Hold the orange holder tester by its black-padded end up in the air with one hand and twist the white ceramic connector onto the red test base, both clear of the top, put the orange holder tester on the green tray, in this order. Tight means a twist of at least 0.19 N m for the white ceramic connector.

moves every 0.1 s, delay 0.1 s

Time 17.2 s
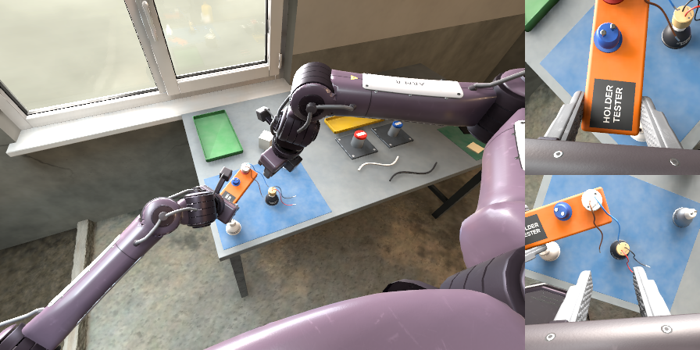C551 R513623354483594530570490570042e596549317 L476652348510580559585524454055e416607248

R521496498 L491496532497485495500
R510497498 L491496532497485495500
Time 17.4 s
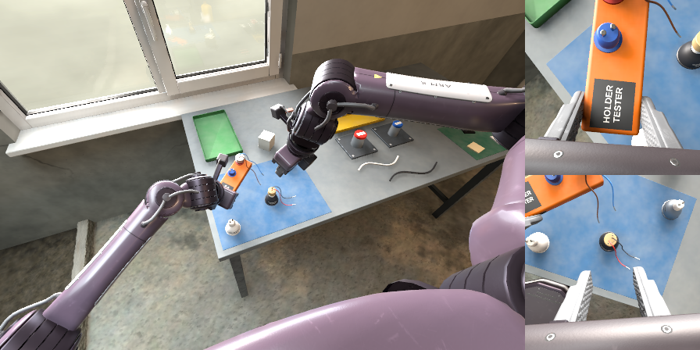C551 R520622354483594530570490570042e601549312 L474651356507582557591518463055e421607252

R502499499500500500500 L491496532497485495500
L492496533497485495500
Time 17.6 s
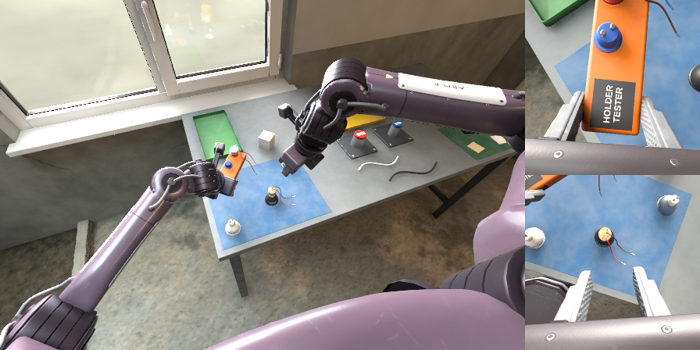C551 R523621354483594530570490570042e604549311 L472651364503584555596513474055e426605258

L493496532498485495500
L495496524499488497500
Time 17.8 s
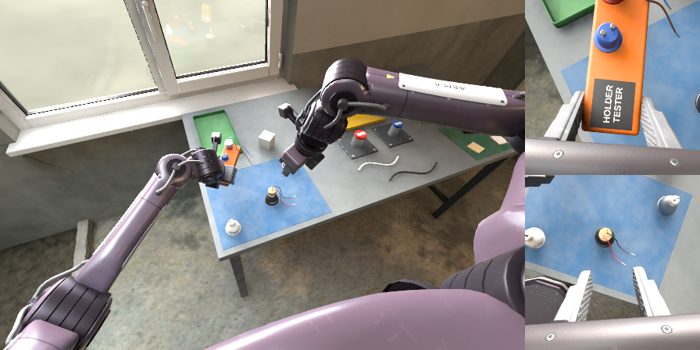C551 R523621354483594530570490570042e604549311 L470650371500585552598509485055e432602264

L495496516500492498500
L497496508500496499500
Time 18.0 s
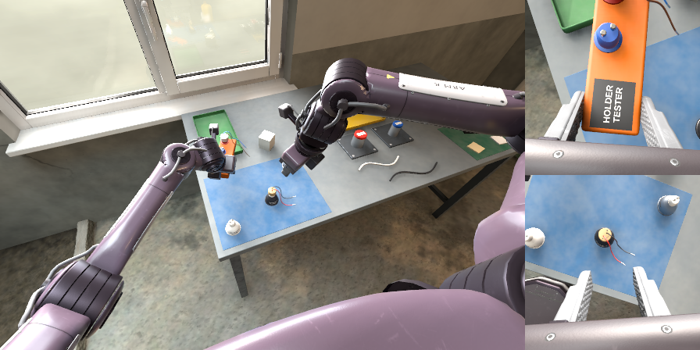C551 R523621354483594529570491570042e604549310 L469650378497586550600506496055e436597269

hold
L499498499501500500500
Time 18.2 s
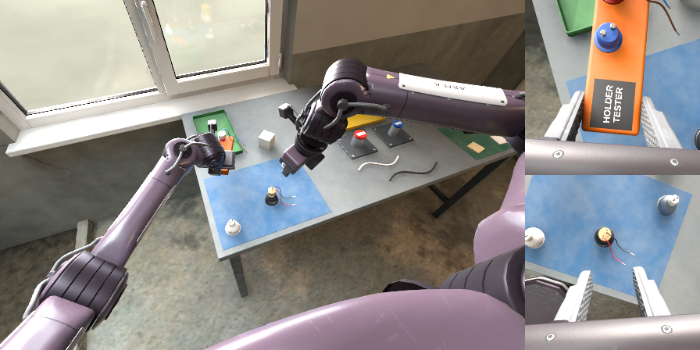C551 R523621354483594530571490570042e604549310 L469650379497587550600505498055e437597270

hold
hold
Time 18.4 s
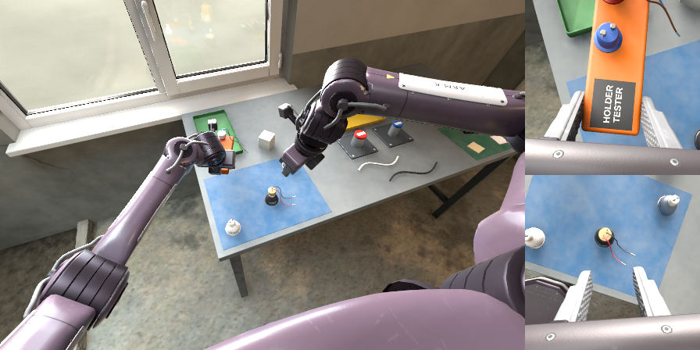C551 R523621354483594530570490570042e604549310 L469650380497587550600505498055e437597270

L500498498
L499498498
L497498497 B501500499
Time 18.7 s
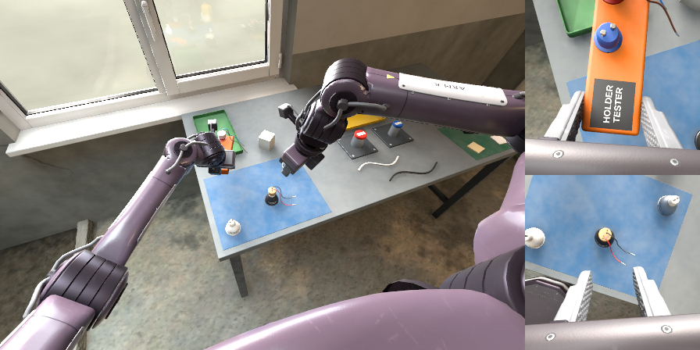C551 R523621354483594530570490570042e604549310 L469650380497587550600505498055e437597270

L496498496501499500500 B501500497
L494499496 B502499495
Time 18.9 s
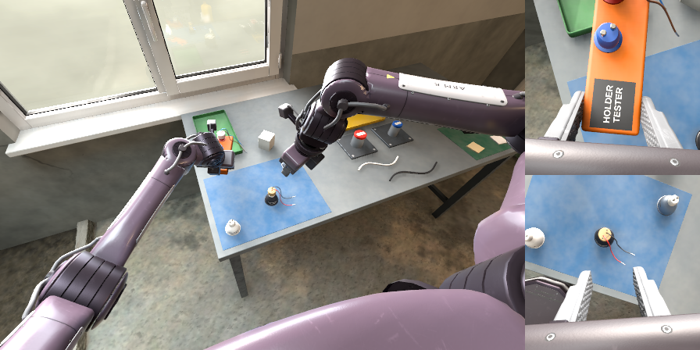C551 R523621354483594530570490570042e604549311 L468649379497586550600505498055e437597270

L492499494500499500500e499504496 B502499493
L491498493500498500500 B503499492
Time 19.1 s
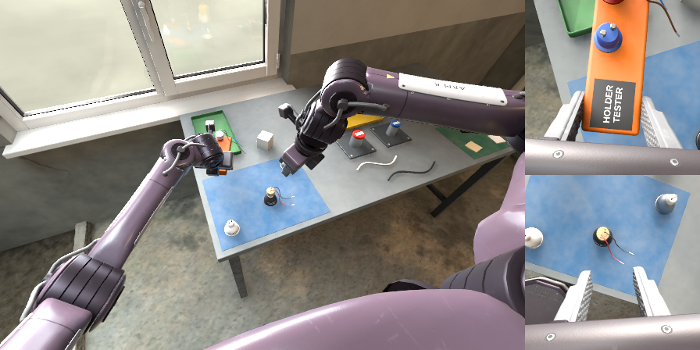C551 R523621354483594530570490570042e604549311 L467650379496586550600505499055e436598269

L490499492501498500500 B503499490
L487498492501498500500 B504499489
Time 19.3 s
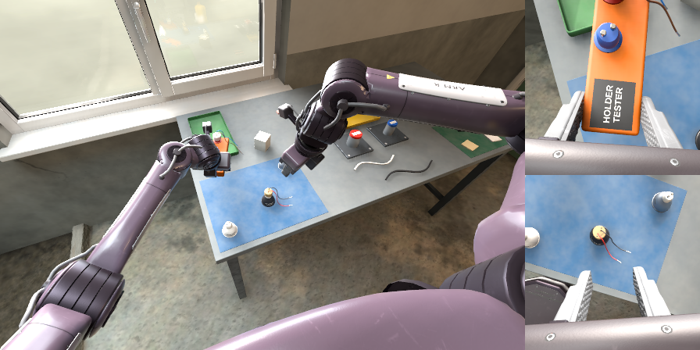C551 R523621354483594530570490570042e604549311 L464650377495586550600505501055e435599267

L486499490500497500500 B505499487
L485499489500497500500 B505499486
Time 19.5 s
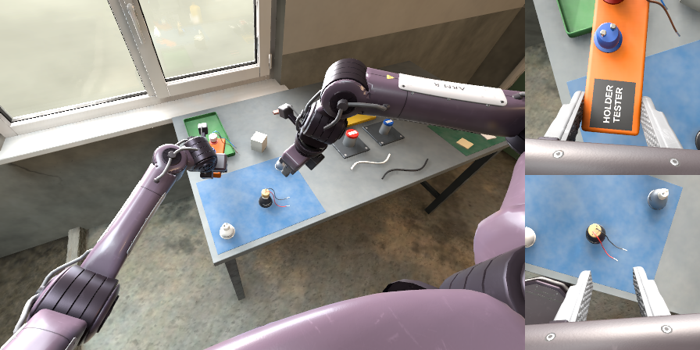C551 R523621354483594530570490570042e604549311 L462650376494586550600505502055e433600265

L484499488501497500500 B505498485
L482498486501497500500 B506498484
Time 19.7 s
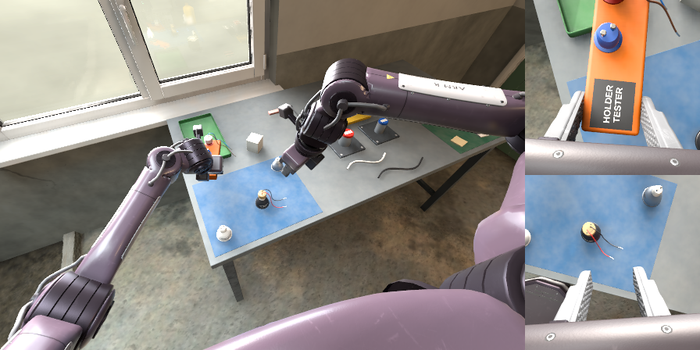C551 R523621354483594530570490570042e604549310 L458650372493586550600505505055e430603262

L482498485500497500500 B506498482
L481499485500496500500 B506498481
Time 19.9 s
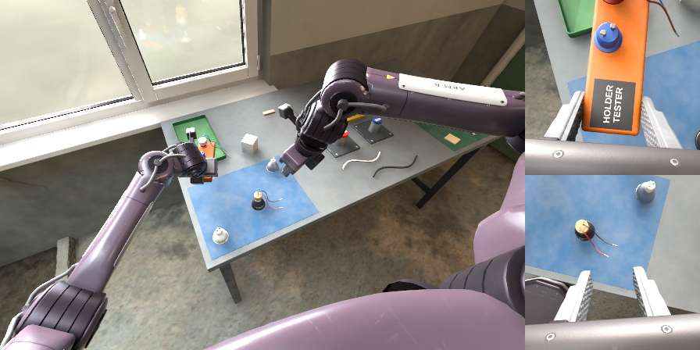C551 R523621354483594530570490570042e603549311 L454650370492586550600505507055e429604260

L480499484501496500500 B507498480
L479499483500496500500 B508498480
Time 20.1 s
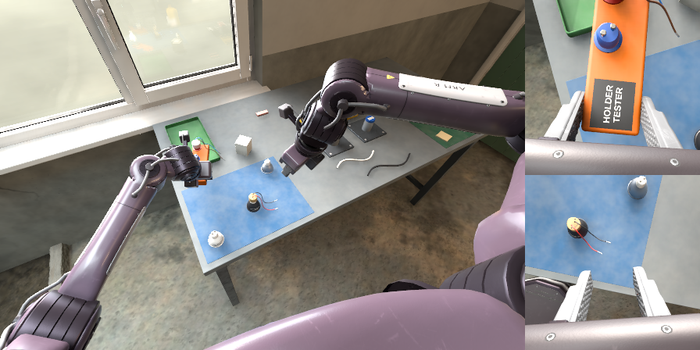C551 R523621354483594530570490570042e603549311 L450650367490586550599505510055e427605257

L478499482500496500500 B508498479
L478499482500496500500e494508484 B507498478
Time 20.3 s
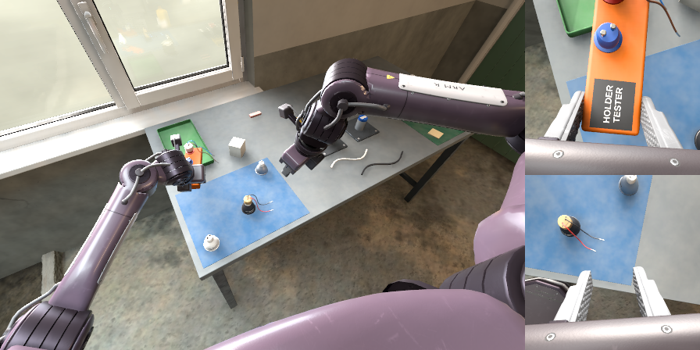C551 R523621354483594530570490570042e604549311 L446650363489586549599505513055e424607254

L478499480500495500500 B508497477
L479498479501495500500 B508497477
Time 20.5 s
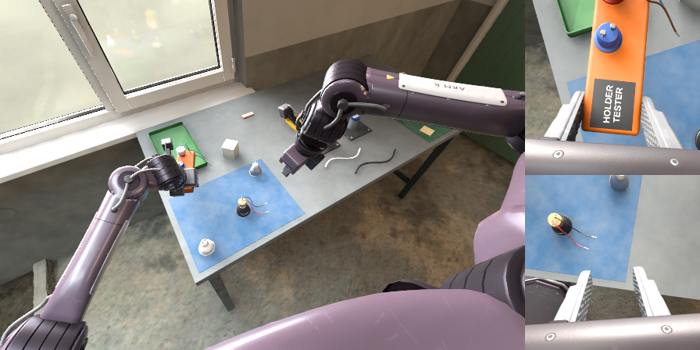C551 R523621354483594530570490570042e604549311 L441650359488587548599505516055e423609249

L478499479501496500500 B508497476
L478499478500496500500 B508498476
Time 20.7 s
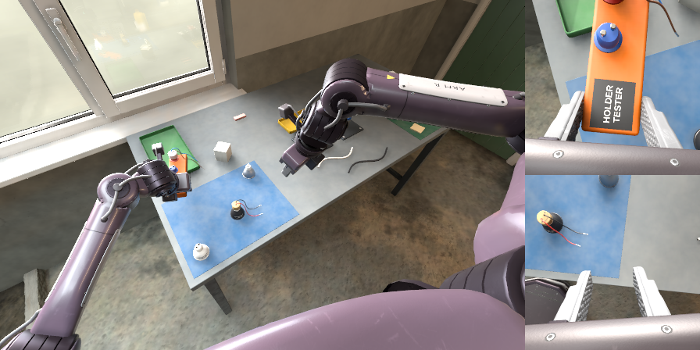C551 R523621354483594530570491570042e603549311 L436650355486586549598505520055e421611245

L478499478500495500500 B509498476
L478499477500495500500 B509497476
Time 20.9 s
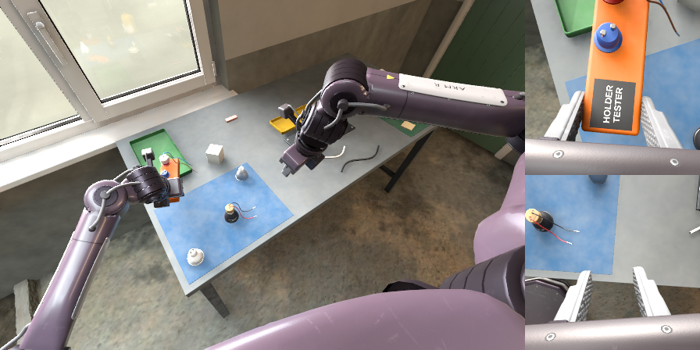C551 R523621354483594530570491570042e603549311 L431650350484586548597505523055e419612241

L480499477500495500500 B508497477
L481499477500495500500 B508498477
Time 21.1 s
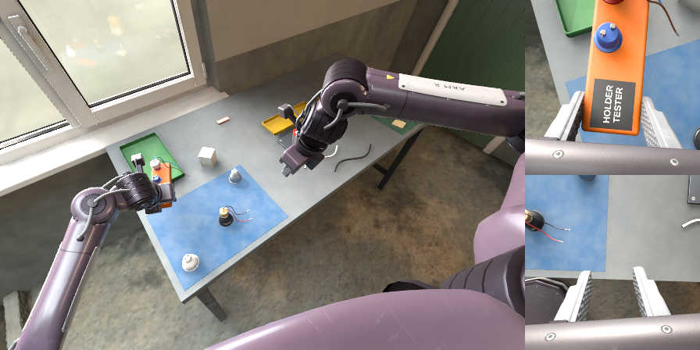C551 R523621354483594530570490570042e604549311 L427650345482586547596505527055e419614236

L481499477501496501500e499505481 B508498476
L481499477501496501500e500504481 B508497477
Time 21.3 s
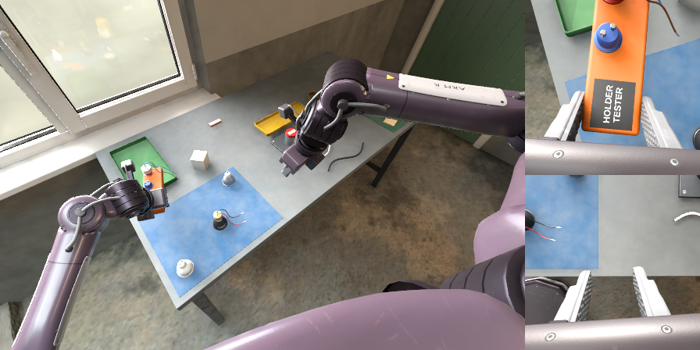C551 R523621354483594530570491570042e603549311 L422650340481586546595505531055e418615232

L482499477500495500500e499503483 B508497478
L483498478500495500500 B508498479
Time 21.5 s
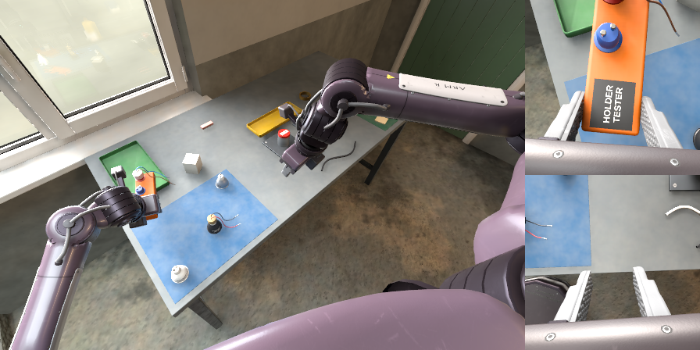C551 R523621354483594530570490570042e604549311 L419650336479586546594505534055e418616227

L484499479500496500500 B507498479
L485499479501497500500 B507498480
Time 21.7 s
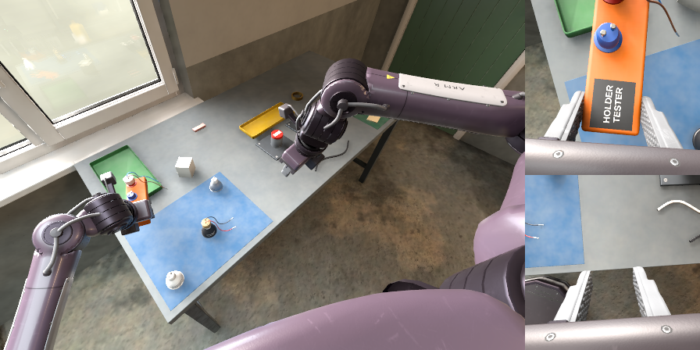C551 R523621354483594530570491570042e603549311 L415650331477586545593505537055e418617223

L487499479501496500500 B507498481
L487499480500496501500 B506498482
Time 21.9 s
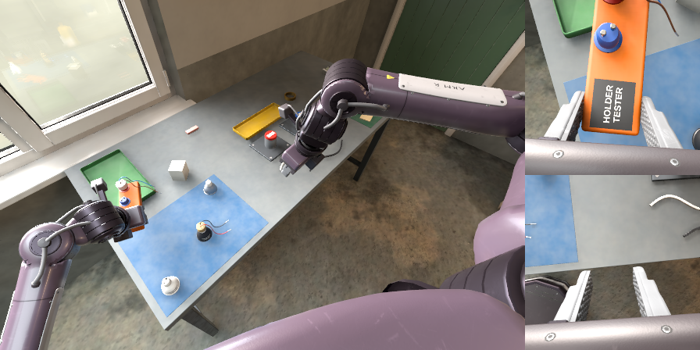C551 R523621354483594530570490570042e604549311 L412650326476586545592505540055e418617219

L489499483500497500500 B505498484
L490498484500497500500 B505498485
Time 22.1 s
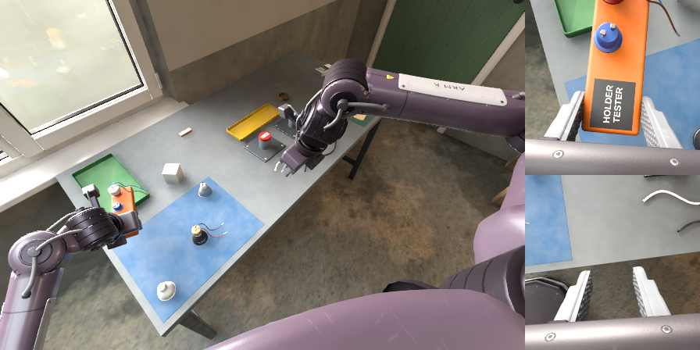C551 R523621354483594530570490570042e604549311 L409650322475586544591505542055e418617215

L491499484500497500500 B505498486
L491499485 B505499487
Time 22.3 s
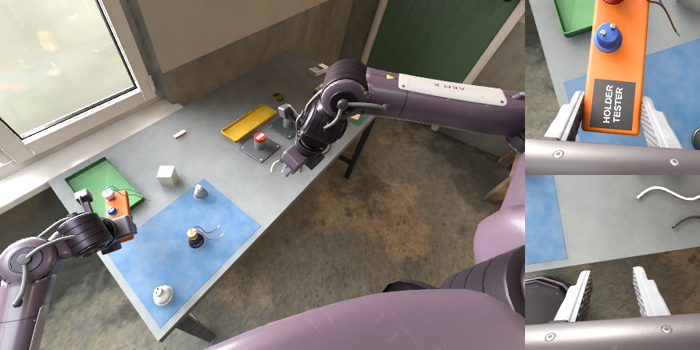C551 R523621354483594530570490570042e604549311 L407650319474586543590505544055e418618213

L492499487501498501500 B504499489
L493499489 B504499490
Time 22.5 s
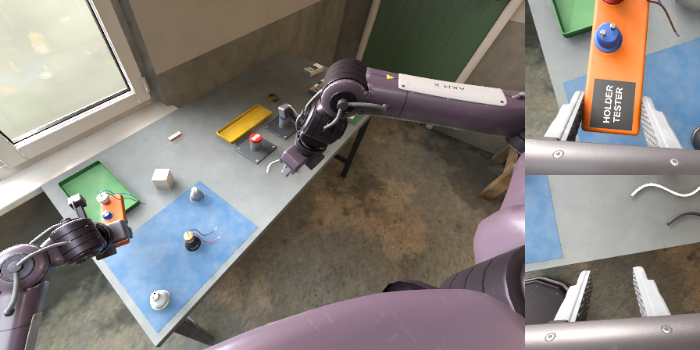C551 R523621354483594530570491570042e604549311 L405650316473586543589505545055e419618211

L495498490500498500500 B503499492
L496499492 B502500493
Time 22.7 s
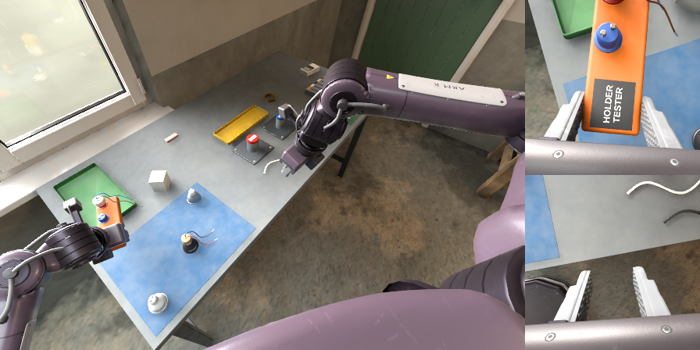C551 R523621354483594530570490570042e604549311 L404650314472586543588505547055e418617208

L498499494e504502498 B502500495
L498498495e503501498 B501499497
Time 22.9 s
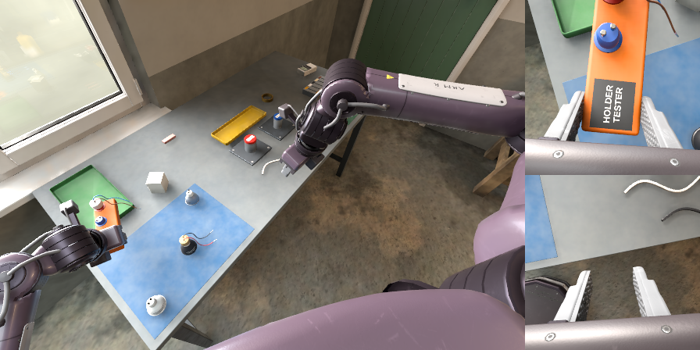C551 R523621354483594530570490570042e604549311 L403650312472586542588505548055e419618208

L499498497501499500500 B500499498
hold
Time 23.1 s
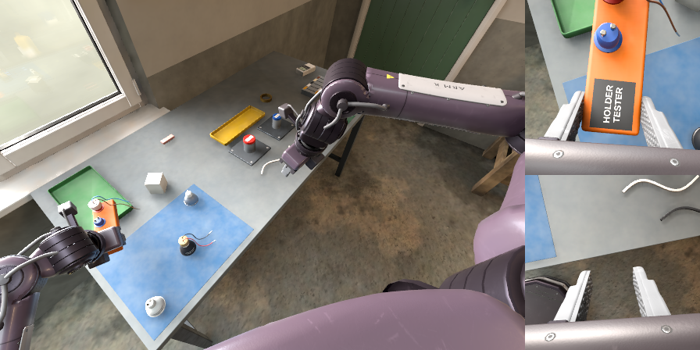C551 R523621354483594530570490570042e604549311 L403650312472587542588505548055e420618207

hold
hold
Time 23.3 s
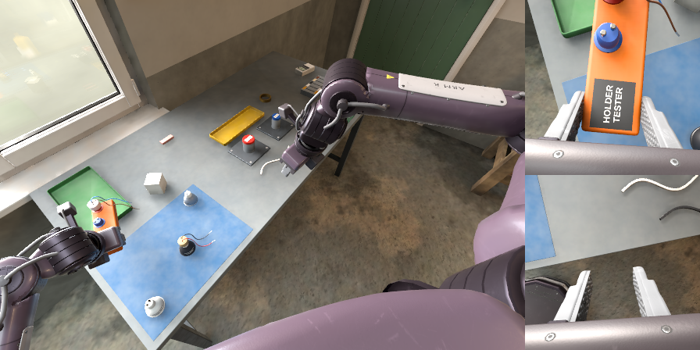C551 R523621354483594530570490570042e604549311 L403650312472586542587505548055e420618207

hold
L485500514500497499500
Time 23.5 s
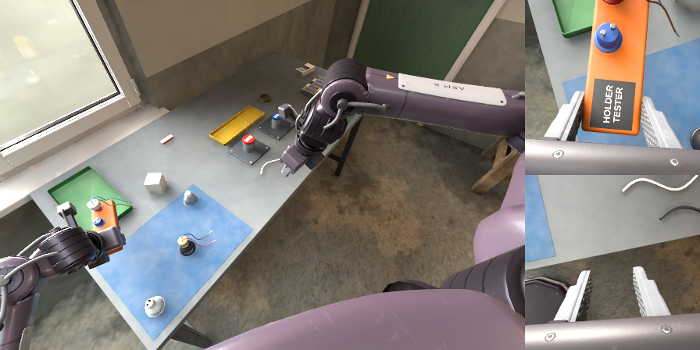C551 R523621354483594530570490570042e604549311 L403650312472586542587505548055e420618207

L470501528500495499500
L464502534500494499500
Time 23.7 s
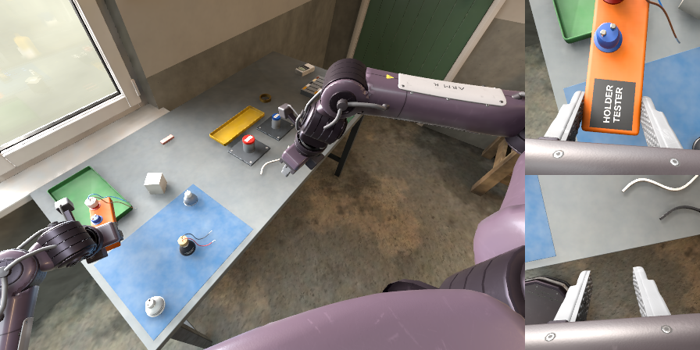C551 R523621354483594530570490570042e604549312 L398650316472587541586504551055e419618210

L464502534501494499500
L464500534501494498500e485487534
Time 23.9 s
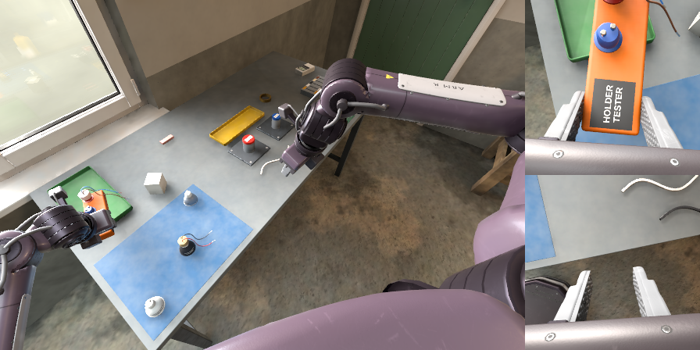C551 R523621354483594530570490570042e604549311 L390651324471587539584503555055e416616218

L465501533501494499500e487485535
L467505532501494499500
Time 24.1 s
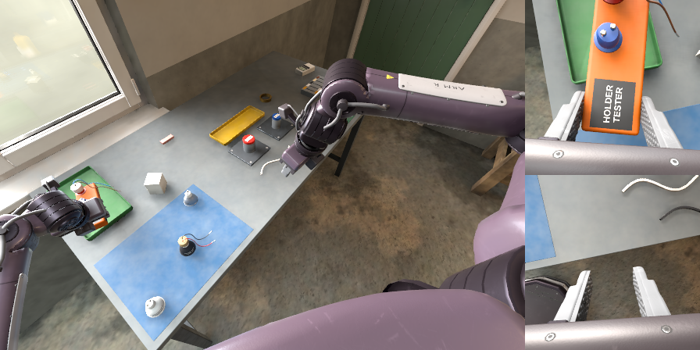C551 R523621354483594530570490570042e605549311 L382652332471588537581502559055e413614225

L467511530501494499500
L471522527501495499500
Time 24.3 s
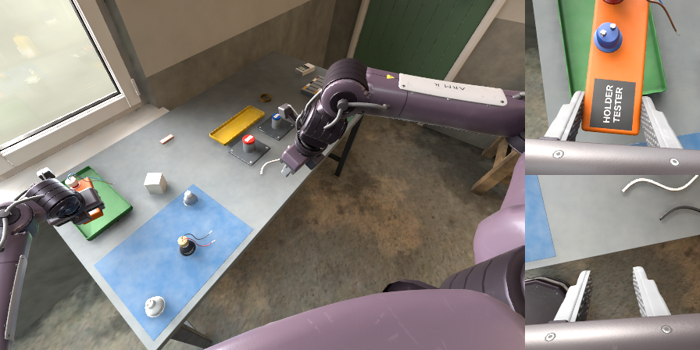C551 R523621354483594530570490570042e604549311 L375654339470588536578501562055e409610233

L476530523501496500500
L482527516501497501500
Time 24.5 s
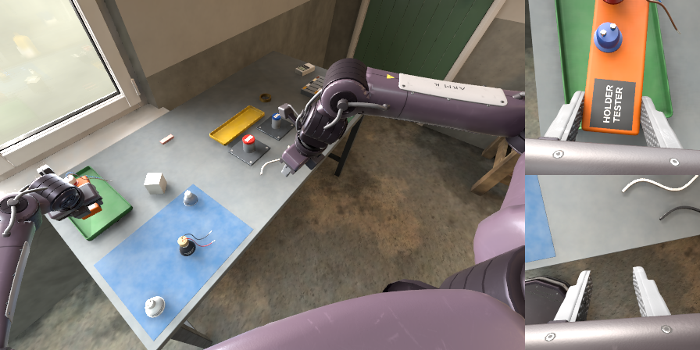C551 R523621354483594530570490570042e605549311 L368660345470589535576500565055e407605239

L488519510501498501500
L495509504
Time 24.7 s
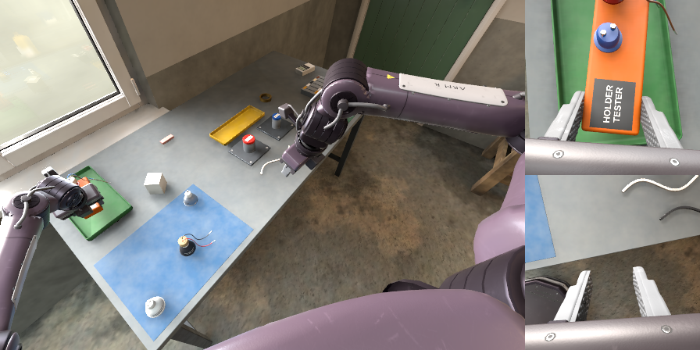C551 R523621354483594530570490570042e605549310 L365666348469589534574500567055e407602244

L499501500
L501499498
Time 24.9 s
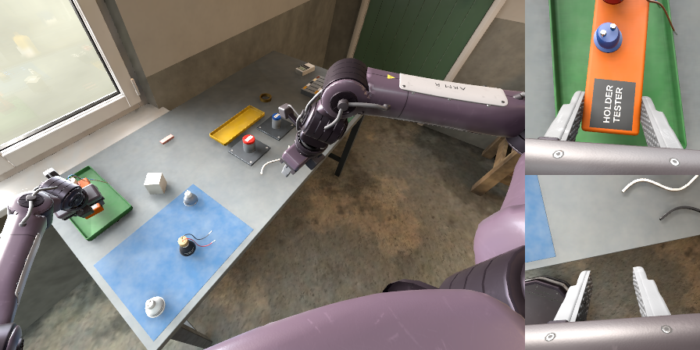C551 R523621354483594530570490570042e605549310 L364668349469589534574500567055e407601246

hold
hold
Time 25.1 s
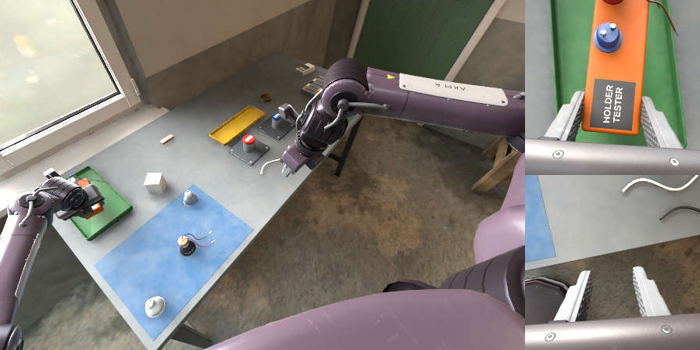C551 R523621354483594530570490570042e605549311 L364668349469589534574500567055e407601246

hold
L501498499
L502498499
hold
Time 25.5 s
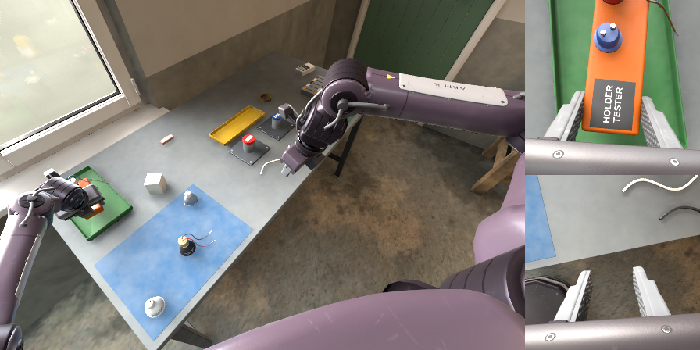C551 R523621354483594530570490570042e605549311 L364668349469589534574500567055e407601246

hold
hold
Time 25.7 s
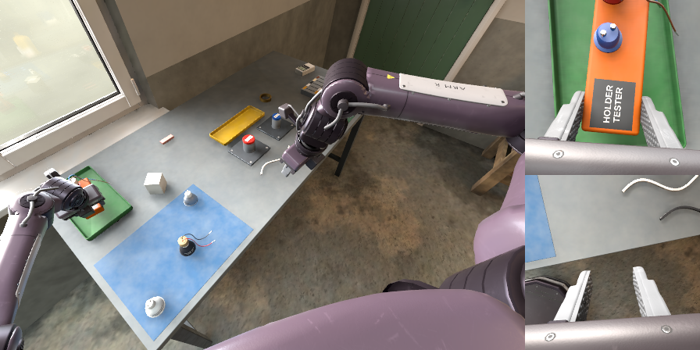C551 R523621354483594530570490570042e605549311 L364668349469589534574500567055e407601246

L502511498501499500500
L503523497501498500500
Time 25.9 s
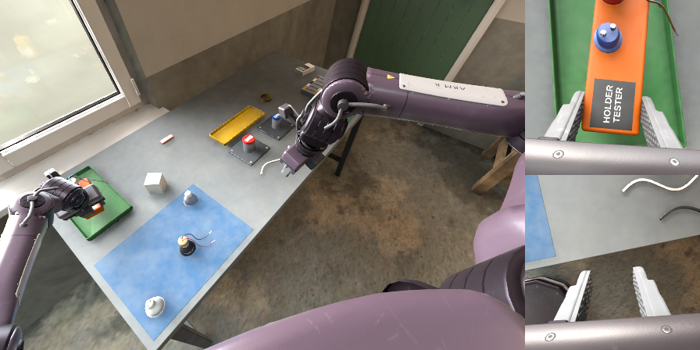C551 R523621354483594530570490570042e605549311 L364668349469588535574500567055e407601246

L503521498
L502511499
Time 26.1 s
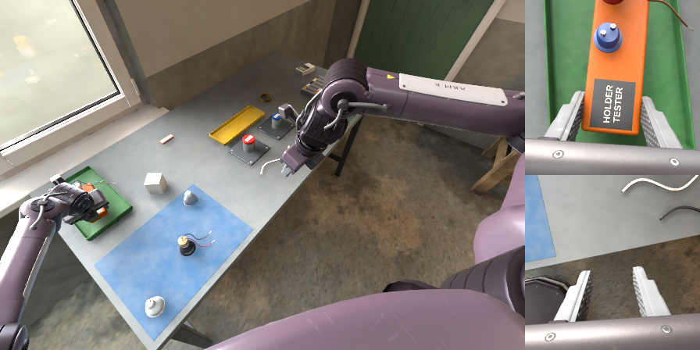C551 R523621354483594530570490570042e605549311 L365675348468589534573500568055e408602247

L501505499
L500503498
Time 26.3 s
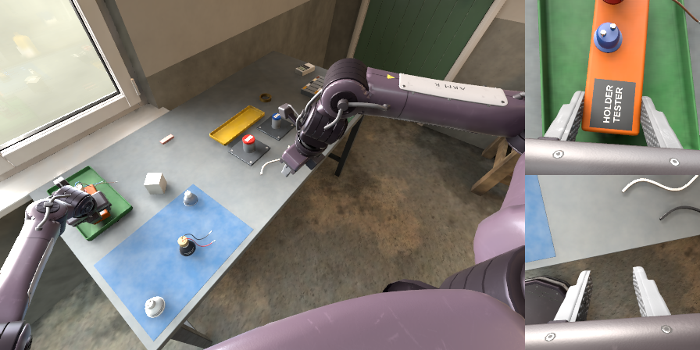C551 R523621354483594530570490570042e605549310 L365677348468589534573500568055e408602248

L500500499
hold
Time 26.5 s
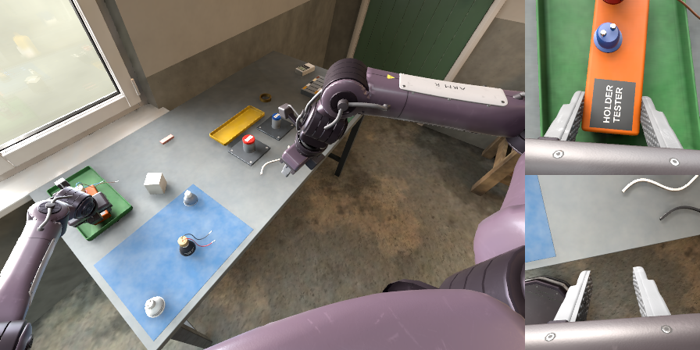C551 R523621354483594530570490570042e605549311 L365677349468588534573500568055e409601248

hold
L500499499500500500517
hold
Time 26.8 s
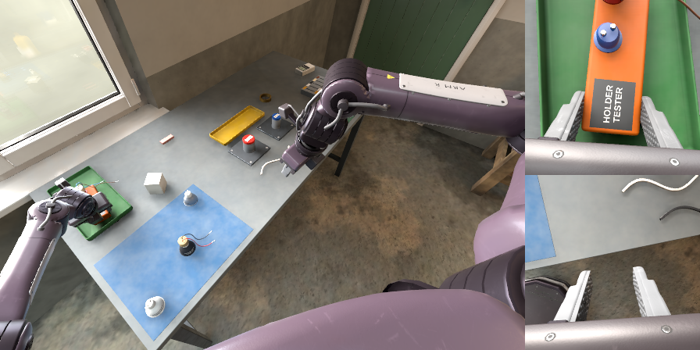C551 R523621354483594530570490570042e605549311 L365677349468588534573500568055e409601248

hold
hold
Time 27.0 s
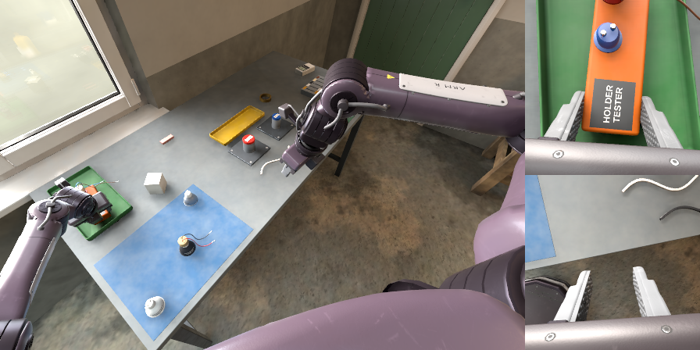C551 R523621354483594530570490570042e605549311 L365677349468588534573500568061e409601249

L501499498
hold
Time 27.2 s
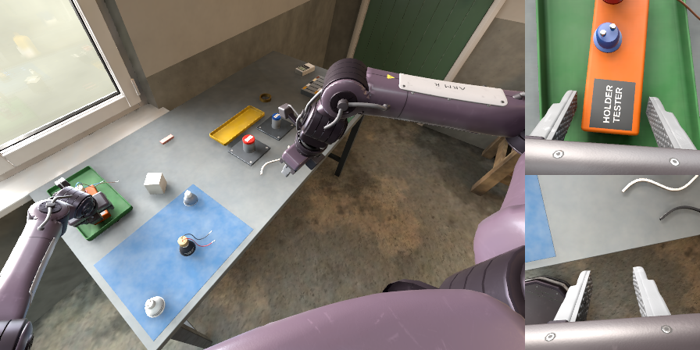C551 R523621354483594530570490570042e605549311 L365678349468588534573500568072e409601249

hold
hold
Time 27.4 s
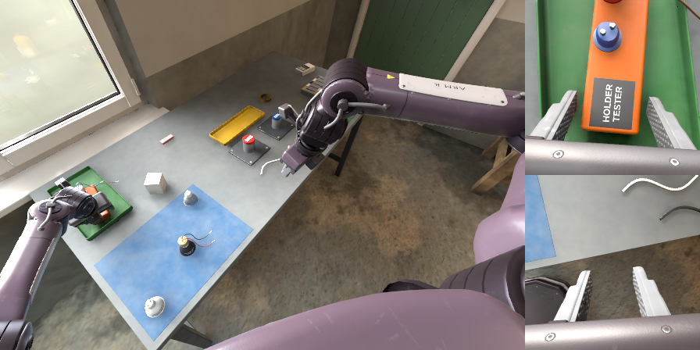C551 R523621354483594530570490570042e605549311 L365678349468588534573500568072e409601248

L502482496
L505465493e496506486
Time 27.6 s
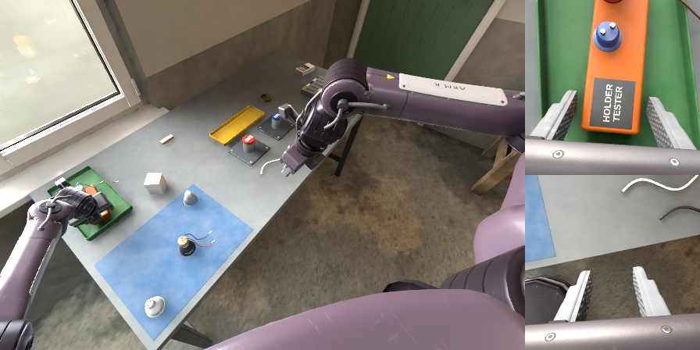C551 R523621354483594530570490570042e605549311 L365677348468589534573500568072e409601248

L506459490e498507485
L508461488
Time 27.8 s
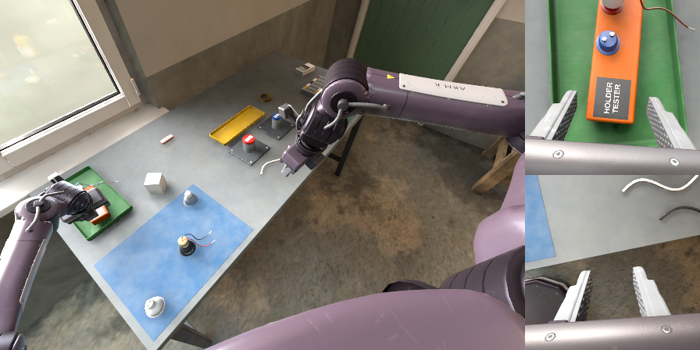C551 R523621354483594530570490570042e605549311 L366668347468588534573500568072e408603244

L509462486
L510465485
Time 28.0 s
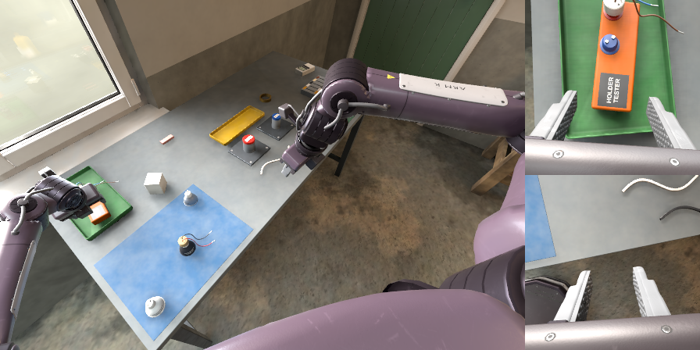C551 R523621354483594530570490570042e605549311 L368659345468588534573500568072e407605241

L508472487
L506480490
